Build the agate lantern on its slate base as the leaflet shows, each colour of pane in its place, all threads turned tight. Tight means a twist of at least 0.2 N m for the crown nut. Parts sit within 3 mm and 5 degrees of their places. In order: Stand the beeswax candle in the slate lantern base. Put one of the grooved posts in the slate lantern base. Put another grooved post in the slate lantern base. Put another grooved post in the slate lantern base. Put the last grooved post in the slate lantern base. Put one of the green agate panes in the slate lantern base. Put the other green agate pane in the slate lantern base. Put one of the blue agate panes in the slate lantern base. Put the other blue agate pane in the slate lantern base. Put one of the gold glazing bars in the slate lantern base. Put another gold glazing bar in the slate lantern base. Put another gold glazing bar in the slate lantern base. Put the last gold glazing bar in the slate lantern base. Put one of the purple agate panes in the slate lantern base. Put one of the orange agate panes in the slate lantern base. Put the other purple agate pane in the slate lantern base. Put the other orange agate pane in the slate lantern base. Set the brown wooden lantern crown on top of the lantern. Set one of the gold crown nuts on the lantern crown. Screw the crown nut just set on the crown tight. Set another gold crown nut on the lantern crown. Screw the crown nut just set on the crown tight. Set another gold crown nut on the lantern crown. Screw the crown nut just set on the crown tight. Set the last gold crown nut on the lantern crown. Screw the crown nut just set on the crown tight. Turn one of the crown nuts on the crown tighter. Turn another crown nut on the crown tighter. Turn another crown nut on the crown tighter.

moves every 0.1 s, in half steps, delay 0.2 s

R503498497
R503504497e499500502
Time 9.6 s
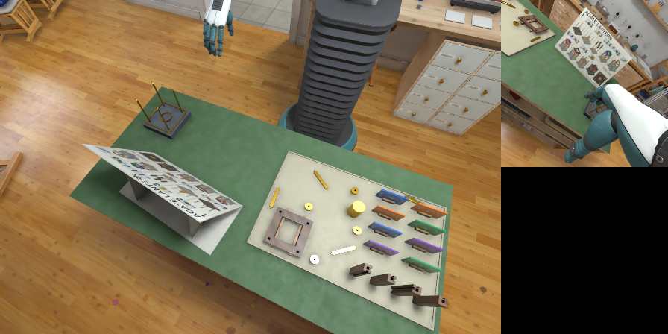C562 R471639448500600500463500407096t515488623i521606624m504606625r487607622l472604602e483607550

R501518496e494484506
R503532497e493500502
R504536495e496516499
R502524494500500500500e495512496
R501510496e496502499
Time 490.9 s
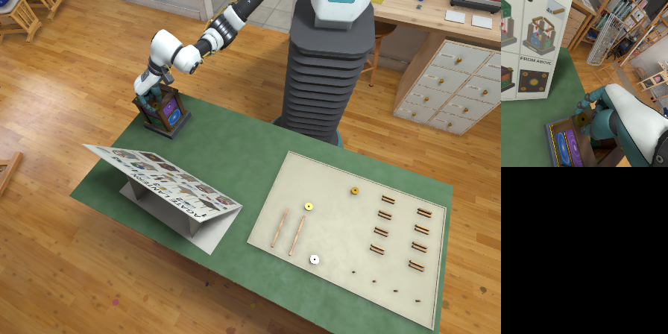C562 R409663399498600501405499469001t502535625i529558625m507545574r490541566l479540560e467646474

Rt511507498i494492496
Rt512508497i493492496
Rt513509497i494491496
Ri495490496
Rt511512496i496489496
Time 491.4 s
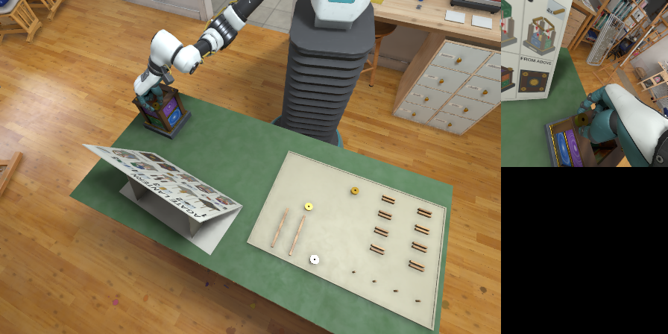C562 R409663399498600501405499469007t507531625i522561625m507545574r490541566l479540560e467646474

hold
Rt503499500i497502500
Rt501496500i498505500
Rt500495500i500505500
Rt496497500i504503500
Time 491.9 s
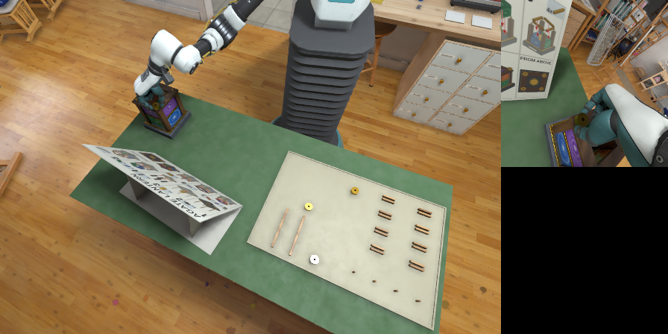C562 R409664399498600501405499469012t515528625i516564625m507545574r490541566l479540560e467646474

Rt490501500i510499500
Rt486505500i514495500
Rt487508500i513493500
Rt494509499i505492499
Rt503511499i497490498
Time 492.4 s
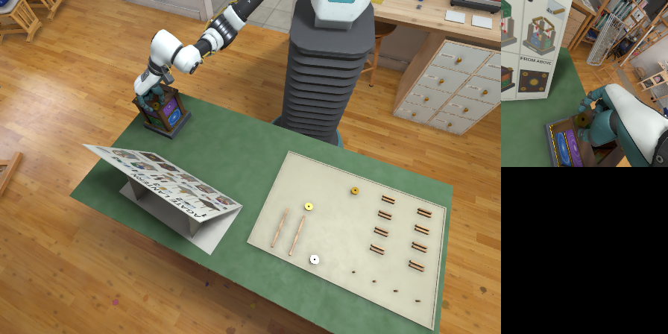C562 R409663399498600501405499469013t503527625i527565625m507545574r490541566l479540560e467646474

Rt510513499i493487497
Rt512507500i494490498
Ri495491497
Rt511507499i495492497
Rt511507498i494492496
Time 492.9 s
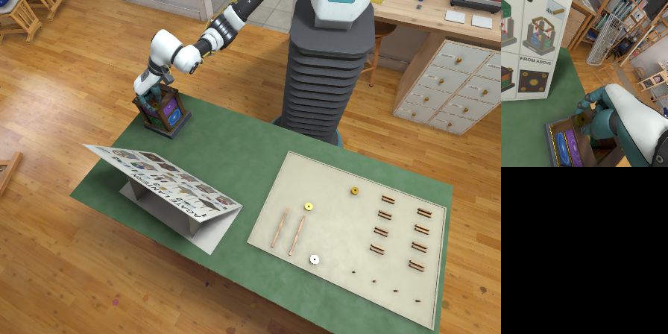C562 R409663399498600501405499469001t503535625i528558625m507545574r490541566l479540560e467646474

Rt511508498i493492496
Rt512509497i493491496
Rt512510497i494490496
Rt512511496i496489496
Rt510513496i497489496
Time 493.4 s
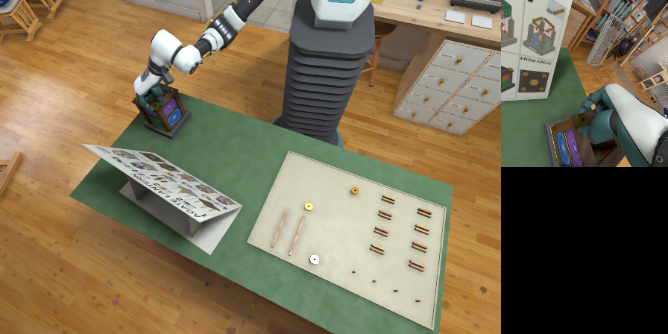C562 R409663399498600501405499469008t508530625i521562625m507545574r490541566l479540560e467646474

Rt504500500i497501500
Rt502497500i498504500
Rt500495500i499505500
Rt498496499i502504499
Rt492499500i508501500
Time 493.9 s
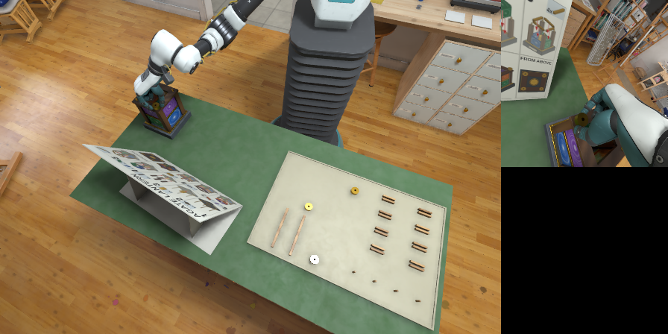C562 R409663399498600501405499469013t515527625i515566625m507545574r490541566l479540560e467646474

Rt487504500i513497500
Rt486507500i514493500
Rt491508500i508492500
Rt500510500i501491499
Rt507512499i494488497
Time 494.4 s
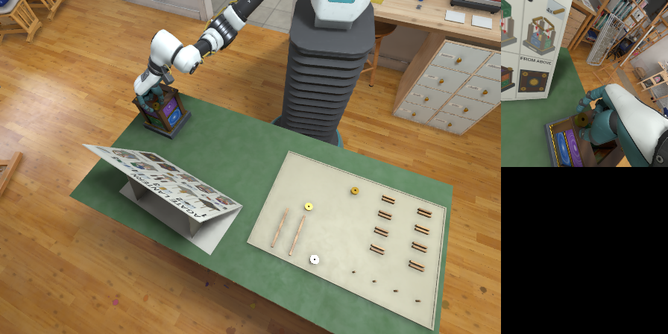C562 R409663399498600501405499469011t501529625i530564625m507545574r490541566l479540560e467646474

Rt510513498i493487496
Rt510507499i494491497
Rt511507499i495492497
Ri494492497
Rt511508498i494492496
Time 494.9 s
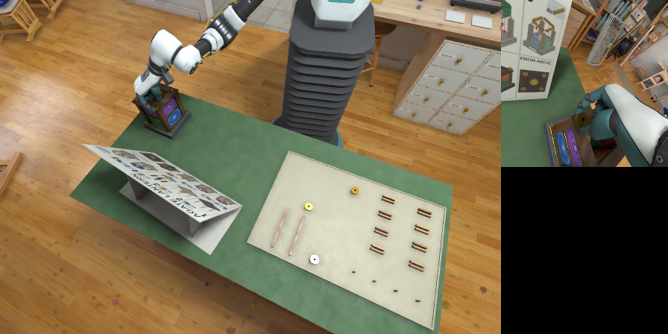C562 R409663399498600501405499469002t503535625i528558625m507545574r490541566l479540560e467646474

Rt512509497i494492496
Rt512510497i494491496
Rt512511496i494490496
Rt511512496
hold
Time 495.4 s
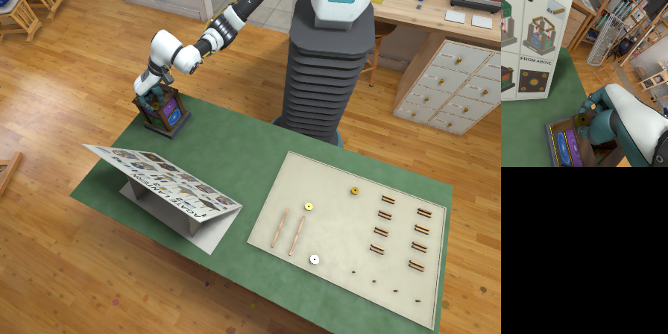C562 R409664399498600501405499469008t509530625i521562625m507545574r490541566l479540560e467646474

Rt503498500i498502500
Rt501495500i499505500
Rt499495500i500505500
Rt494498500i505503500
Rt488502500i511499500
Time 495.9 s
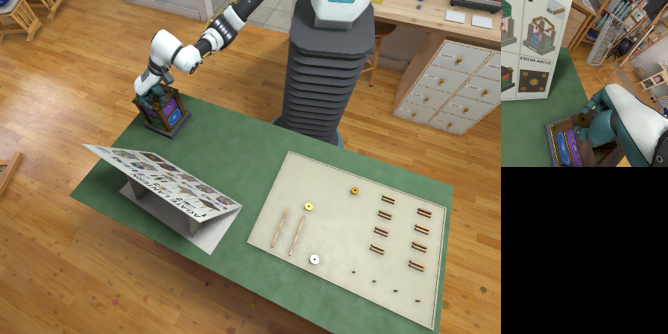C562 R409663399498600501405499469014t515526625i515566625m507545574r490541566l479540560e467646474

Rt485506500i514494500
Rt489508500i511492500
Rt497509499i504491499
Rt506512499i497489498
Rt510513499i493488497
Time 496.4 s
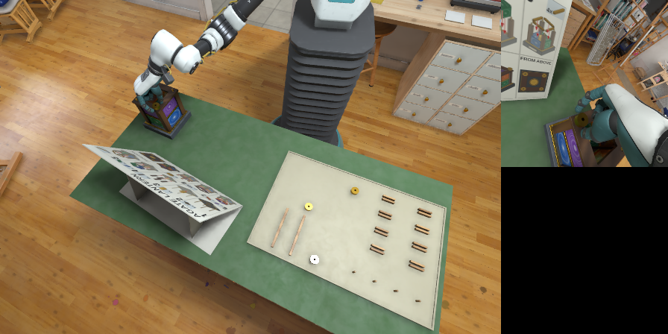C562 R409663399498600501405499469008t499530625i531562625m507545574r490541566l479540560e467646474

Rt511507500i494491497
Ri494492497
Rt511507499
Rt511507498i494492496
Rt512508497i494492496
